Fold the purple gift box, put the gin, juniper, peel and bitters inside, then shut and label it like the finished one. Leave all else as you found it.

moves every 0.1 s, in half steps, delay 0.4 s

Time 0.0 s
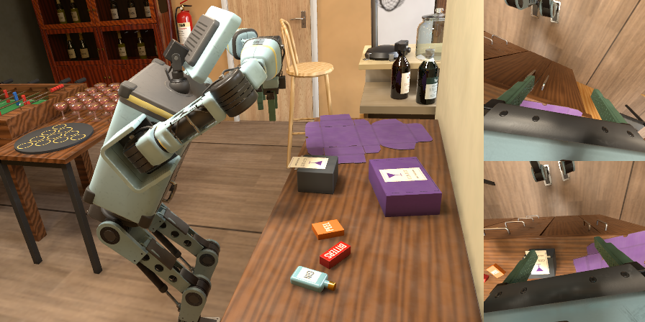C525 R511613593501600500513500599110e483572522 L504629668500600501511499599110e457570729

hold
R500494500e506508501 L500494500e496490499
R498480500e516516502 L500480500e489468494
R498464500500500498500e519512503 L500464500500500498500e484448490
R500450500e515500508 L500452500e482438488
R500444500500500498500e510492513 L498446500e484436488
R498450500e506486511 L498450500e488440490
R498456500e501480508 L500456500e491444491
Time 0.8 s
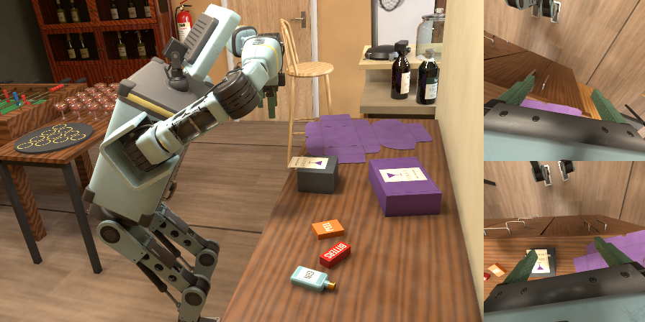C525 R511608593501600500513500599110e486574523 L504624668501600500511499599110e455564728

R500462502e499478508 L500462500e493446491
R500462500e499480508 L500462500e493446491
R500464500e499484510 L500464500e493448491
R502470500e499490510 L502468498e497450490
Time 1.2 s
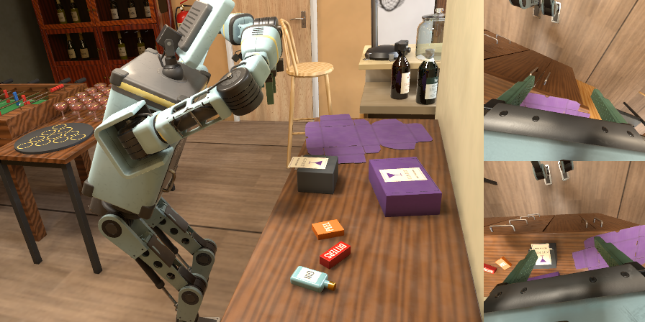C525 R510596593502600500513500599110e487571525 L503613668501600500512500599110e452550725

R504486499500500502500e499502508 Le503454492
R504502499e503514508 L502500500500500502500
hold
hold
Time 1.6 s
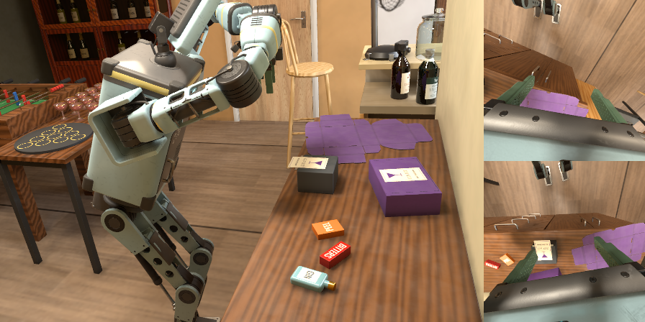C525 R511589593502600500513500599110e487567527 L503605668501600500512500599110e451539723

L500494500
R498496500500500500500
B501501500
B503504500
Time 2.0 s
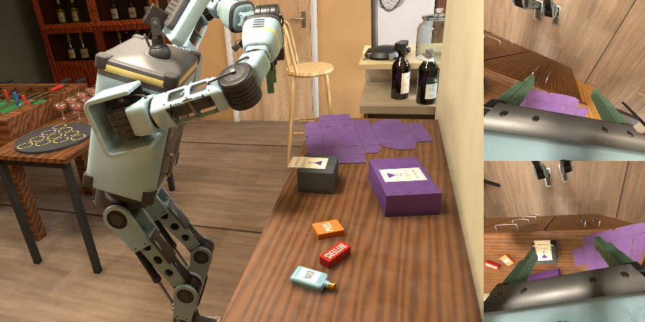C525 R511589593501600500513500599110e487569528 L504605668500600501512499599110e452536723

B507508500
B512513501
B517518501
B521522501
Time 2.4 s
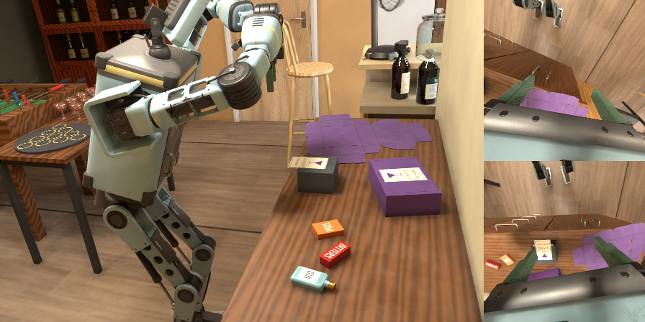C525 R512589593501600500513500599110e488569528 L504605668500600501512499599110e453536723

B524525501
B527529501
B530532501
B532534501
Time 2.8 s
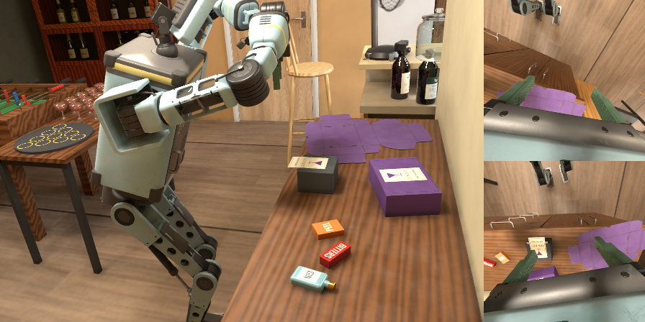C525 R518589599501600500512500599110e493569533 L510605674500600501511499599110e457536727

B533535501
B534536502
B535537502
B534537501
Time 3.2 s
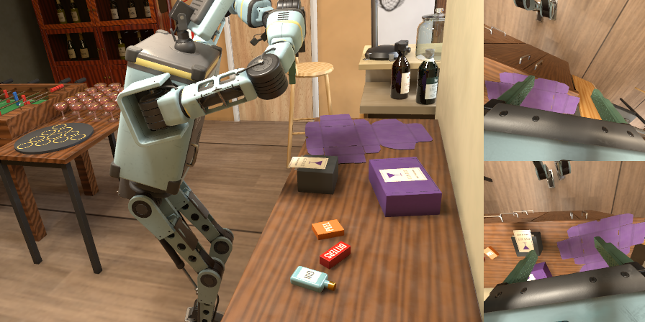C525 R534589613501600500512500599110e511569547 L526605687500600501511499599110e474536742

B533536501
B532534501
B530531501
B527529501
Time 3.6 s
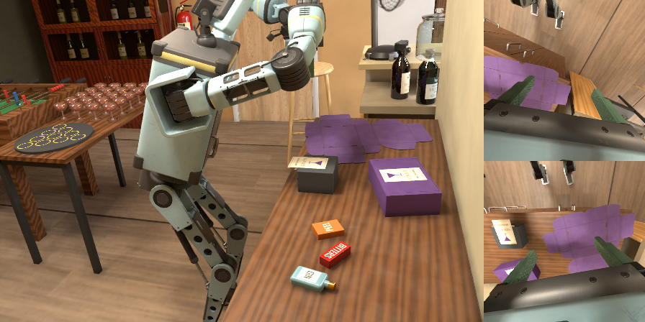C525 R551589627501600500512500599110e528569562 L543605702500600501511499599110e490536756

B524526501
B520522501
B516517501
B512513501
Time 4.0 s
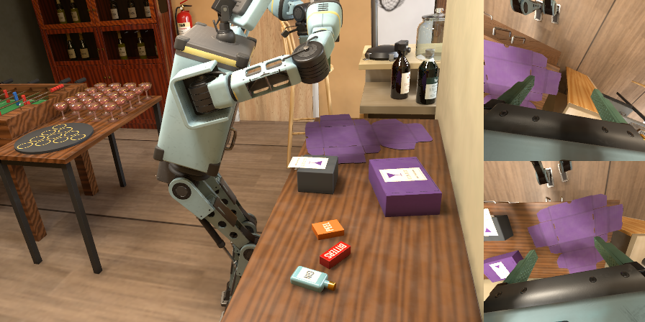C525 R566589640501600500511500599110e543569575 L558605715500600501510499599110e505536769

B508509500
hold
hold
hold
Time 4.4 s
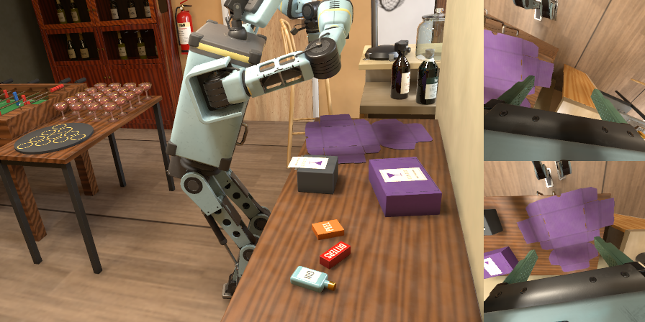C525 R574589648500600500511500599110e551569582 L566605723500600500510500600110e513536777

hold
hold
hold
hold
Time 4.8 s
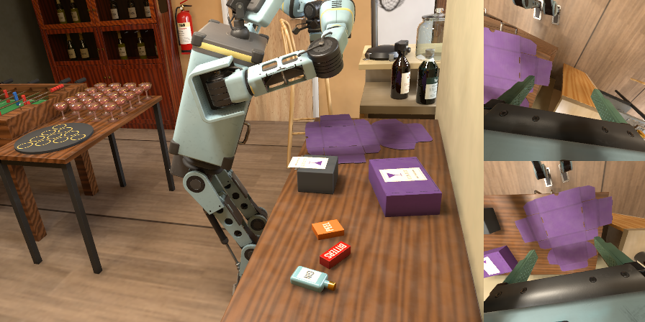C525 R575589649501600500511500599110e552569583 L566605724500600500510499599110e514536777

hold
hold
L500500502
L503500506500498500500
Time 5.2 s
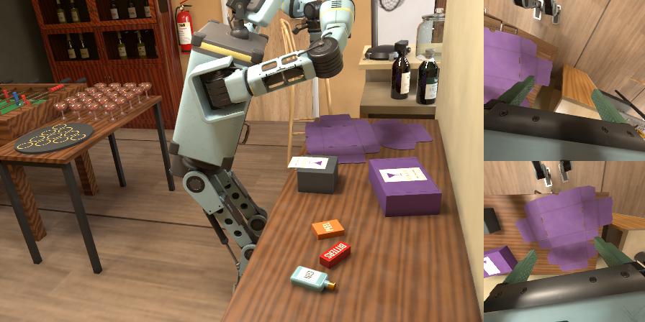C525 R575589649501600500511500599110e552569583 L567605724500600501510499599110e514536777

L504498514498494498500
L505496521497492496500
L506494529497490494500
L509494535495488495500
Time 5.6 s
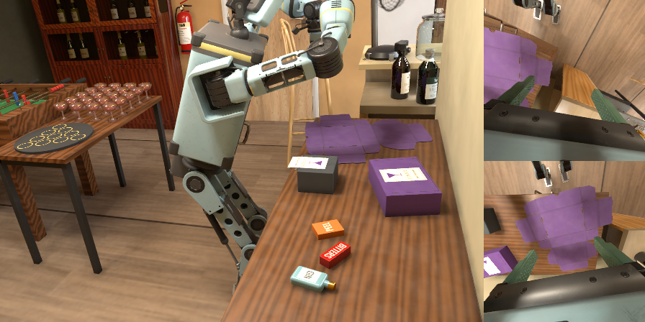C525 R575589649501600500511500599110e552569583 L567605724500600501509499600110e514536778

L510496541495484495500e474520526
L511498547495482493500e470524527
L510500551493480493500e468532531
L508504553491480493500e469542535
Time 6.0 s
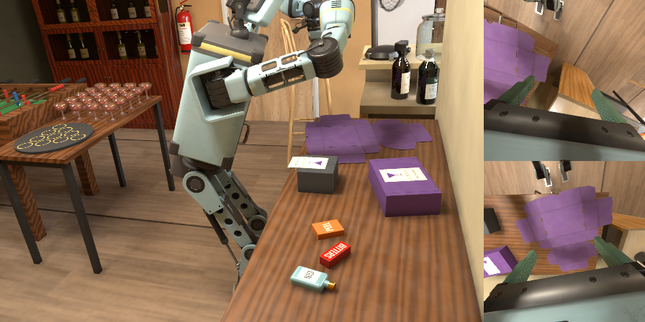C525 R575589649501600500511500599110e552569583 L568604729503600498503502600110e511538781

L508508553489480494500e469550537
L508516553489480496500
L509522549487478496500
L510528543485480496500
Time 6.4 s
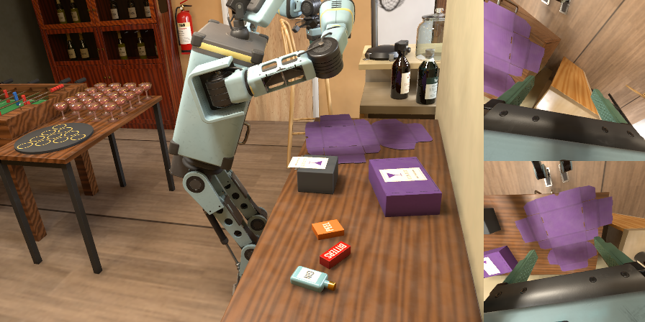C525 R575589649501600500511500599110e552569583 L570604741509599493488508599110e502547790

L511534537486482498500
L514542526486484500500e497578523
L516546514486486500500e505588519
L520550501486490502500e520586511
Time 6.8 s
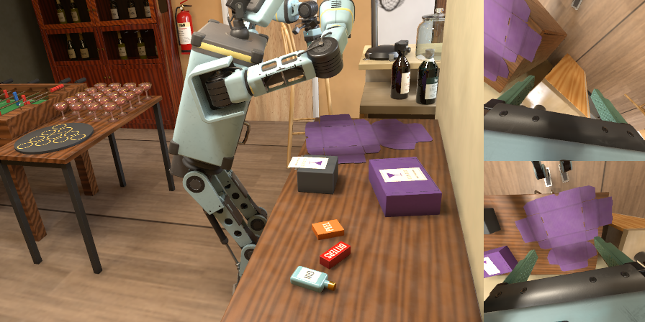C525 R575589649501600500511500599110e552569583 L572609751514598484473519594110e497561798

L525550488486494502500e531582506
L530552473486496502500e540584496
L534550457490500501500e553576488
L537546446492504503500e560570481
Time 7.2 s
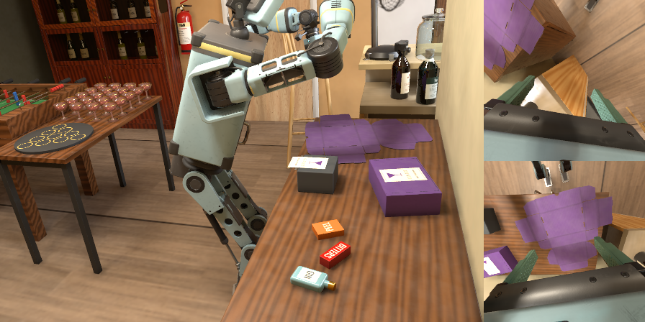C525 R575589649501600500511500599110e552569583 L575618755516596476464528589110e497575801

L539536436494508503500e567560474
L536532426496510503500e572550467
L535526420498514502500e575536463
L533518418502516502500e577524458
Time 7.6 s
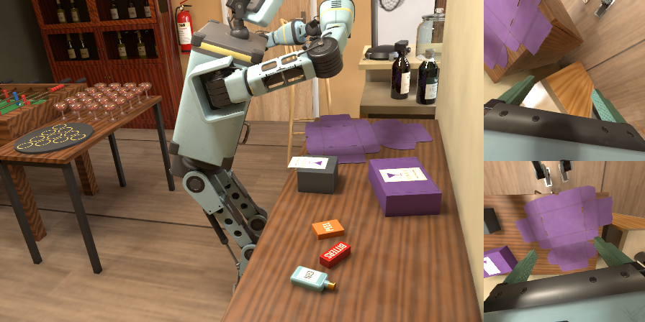C525 R575589649501600500511500599110e552569583 L582629748514594468462535586110e505593800

L531510419504518501500e576512454
L525506422506520501500e572502453
L520502428508520501500e568490454
L517498435512520500500e562482455
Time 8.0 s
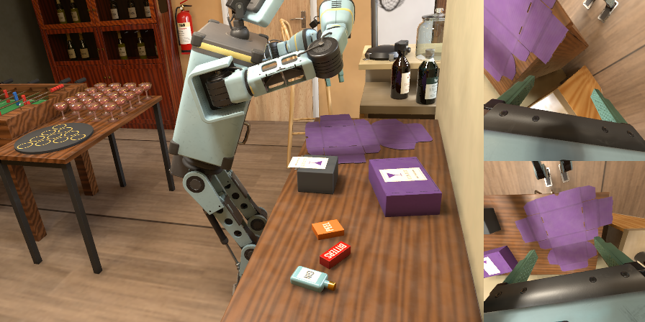C525 R575589649501600500511500599110e552569583 L591636729508593465471536589110e526605791

L514494441514520502500e558476453
L513492448514520500500e552470454
L509492454514520500500e546468457
L509490462514516500500e541468460
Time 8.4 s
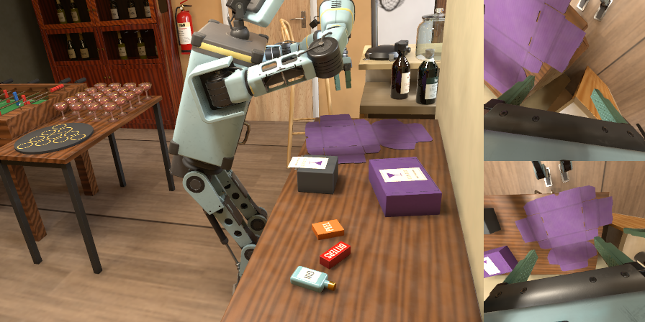C525 R575589649501600500511500599110e552569583 L595636714503595470483530594110e537605783

L510490468514514500500e533466463
L508490475516512498500e529466463
L509488478516510498500e524466468
L508490483514510498500e520472473
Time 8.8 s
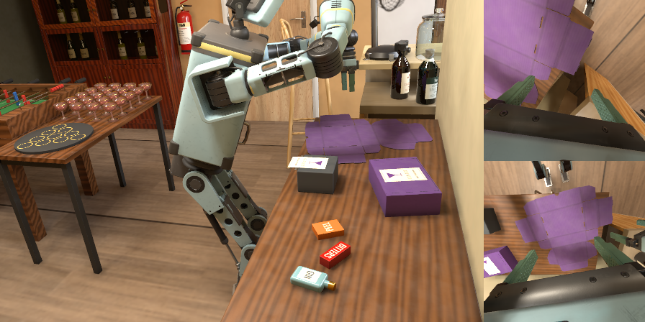C525 R575589649501600500511500599110e552569583 L598634702498598482498518598110e551597771

L506490487510508499500e515474478
L505492491508506499500e510478482
L505492495508504497500e508482485
L503496495e506490489
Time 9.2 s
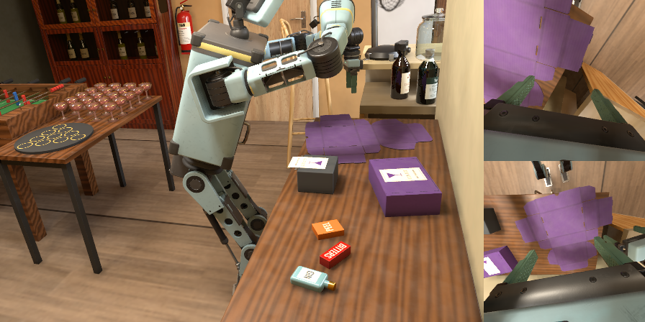C525 R575589649501600500511500599110e552569583 L600632697499600494507506600110e557590763

L502498498502500500500
L500498500502500500500
hold
hold
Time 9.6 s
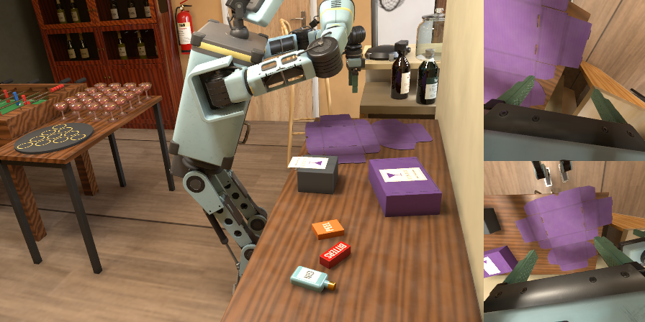C525 R575589649501600500511500599110e552569583 L601630696500600499510501599110e558586760

R503506493500500500460 L502506498500500500460
R515536463500500500460e491496453 L511530490498500500460
R526568429500500500460e479488414 L519558481498500500460
R532580412500500502460e470484403 L516568484
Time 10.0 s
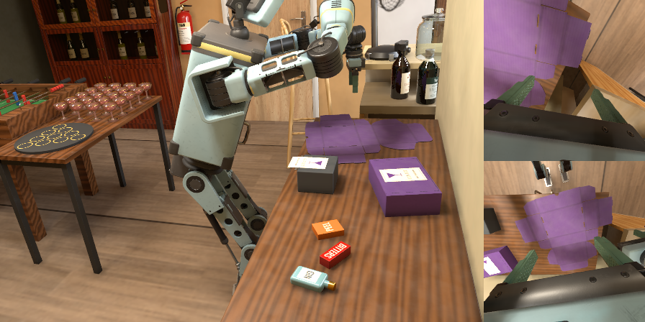C525 R575589649501600500511500599110e552569583 L601630696500600500510500599110e559586760

R532580412500500502460e474504417 L509562491
R532580414500500500460e482532430 L502542498
R532582416500498500460e482548434 L500522500500500500460
R532578414500498500464e479546440 L502506500500500500460
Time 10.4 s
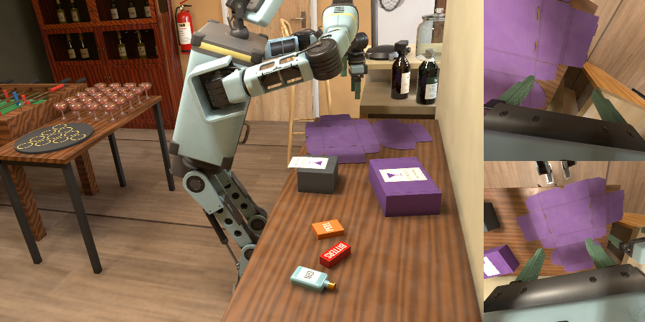C525 R580601636500600500511500599064e548567569 L604640693500600500510500599110e560590757

R532582412e478546447 L500504500500500500460
R534580414e477544451 L500498500500500500460
R531584419e478544457 L498500502500500500460
R523588438e483548470 L500500500500500500472
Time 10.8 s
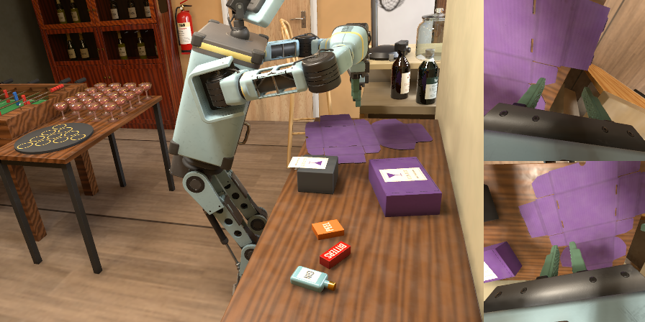C525 R587619617500600500510500599007e544576554 L604647693500600500510500599057e560593757

R515586461500500500500e489550483
R507562481
R503528492
R500506500
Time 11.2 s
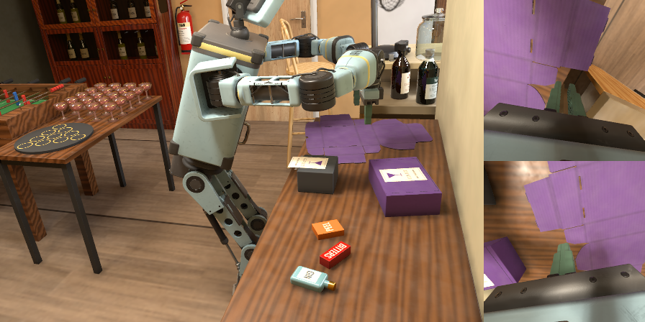C525 R593637600500600500510500599000e539586545 L604646693500600500510500599000e560593757

hold
hold
hold
R504524499 L502528500
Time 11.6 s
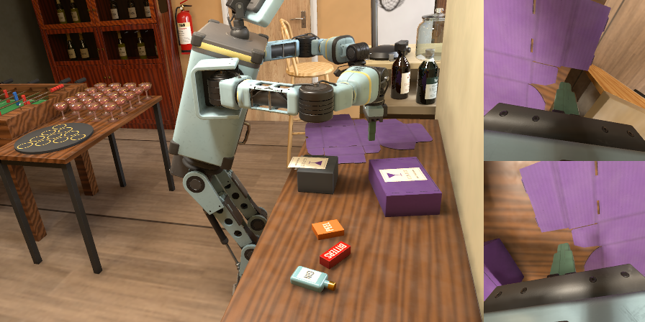C525 R594646597500600500510500599000e538591544 L604646693500600500510500599000e560593757

R506550499 L506554499
R506562499 L508566499
R508556501 L508560499
R504550501 L504552499
R500538502 L502538498
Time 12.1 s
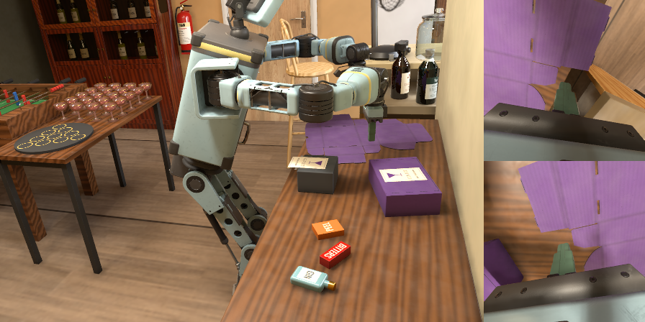C525 R595648597500600500510500599000e539591544 L604649693500600500510500599000e560594757

R500520502 L500520498
hold
hold
R499508508 L499508492
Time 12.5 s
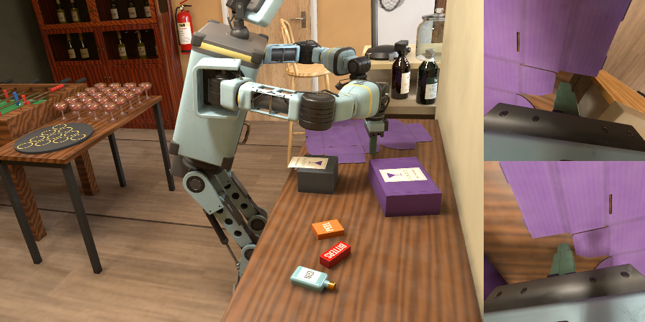C525 R596660597500600500510500599000e539598546 L606662693500600500511500599000e560601755

R500502514 L498502486e505494495
R501502522 L497502478
R501502524e510494515 L497500476
R502498516 L497496482
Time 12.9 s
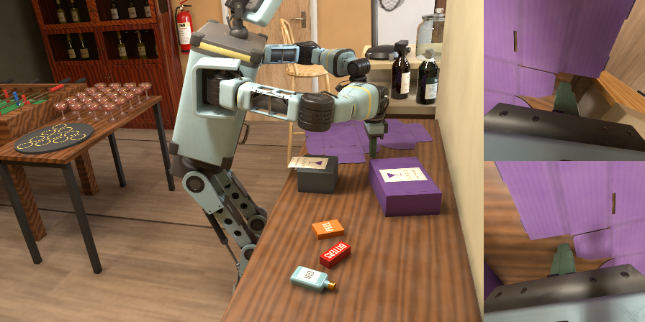C525 R596661597501600500511500599000e539598546 L606663693500600500511500599000e560601755

R501490510 L499490492
R502480512502500500500 L499480490
R500468514 L498468488
R501464518 L497464482
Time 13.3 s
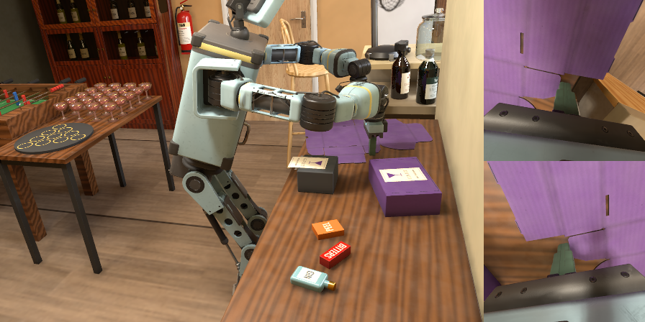C525 R596661600500600499511501599000e541598548 L605662690500600501510499599000e561600753

R501468518 L497468482
R498494502 L500494498
R498520484 L501520518
R497536478 L501536522
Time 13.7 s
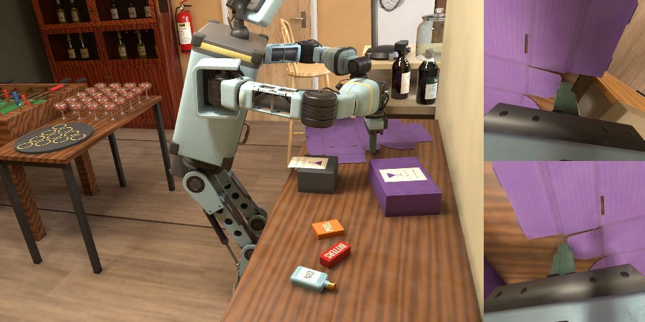C525 R596656601500600499511501599000e541595548 L605658689500600501510499599000e562598752

R498534484 L502536516
R498524500 L500522498
R502506516 L498506486
R503488518506500499500 L499488482494500501500
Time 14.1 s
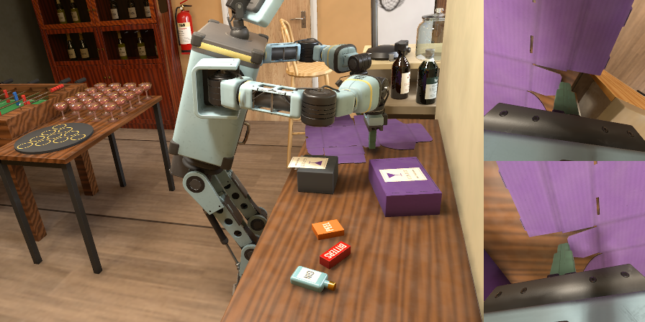C525 R596656600500600499511501599000e541596547 L605657690500600500511500599000e561598753

R502476516512500498500 L500476484488500502500
R502464526522500497500 L496464474478500501500
R504460538530500498500 L494458462470500502500
R504466554536500497500e493502491 L494464448464502503500e496502511
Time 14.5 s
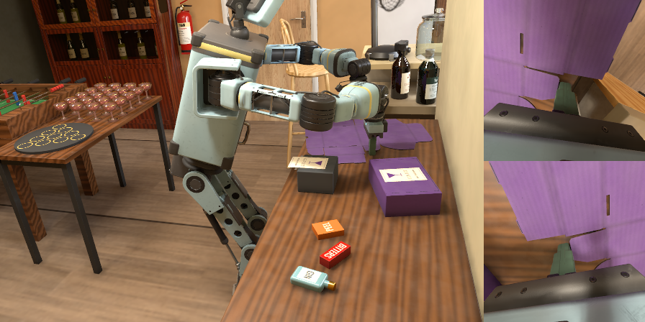C525 R596661600500600500511500599000e540598547 L605662690500600499511501599000e561601754

R505476562538500496500 L493474438462502504500
R506486554536500497500 L496484446464500503500
R507492546532500497500 L495490454468498503500
R504502544520500497500 L496502456480500503500
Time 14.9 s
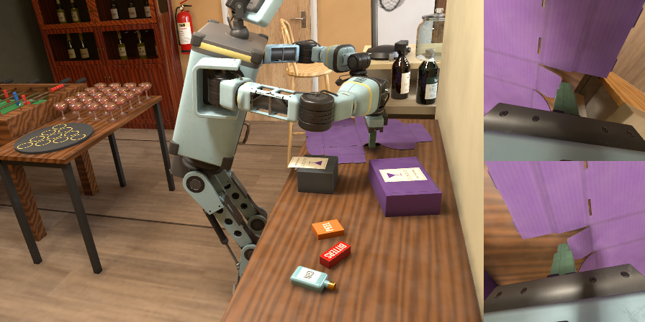C525 R597653604502599514511486598000e538598545 L605655686499599486510514598000e560600756

R505510546508500499500 L496510456
R504522544 L496520458
R503530536 L496528462
R502530526 L496532472
